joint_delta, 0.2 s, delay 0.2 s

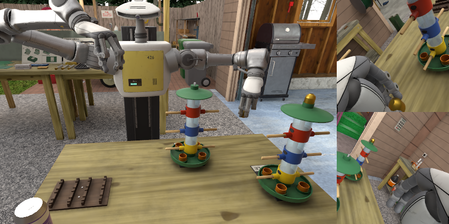R joints 100 85 -66 136 91 -48 40, 525 -127 382, 19 19 -96, 67 69 26, 38, tips 14 24 134, 26 78 135, 7 78 136, -11 43 71. L joints 7 89 3 133 88 -62 13, 496 380 174, 0 0 -100, -83 56 0, 15, tips 16 -35 134, 27 -66 136, 6 -66 134, -11 -44 64. Torso joints 573. Base. Camera 1180 -81 513, -89 18 -41, 20 98 1

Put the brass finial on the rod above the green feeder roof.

R500500500500501501499501t500500500i500500500m500500500r500500500 L767476364492532405590486t502480493i497512496m500507497r500499497 B500500500
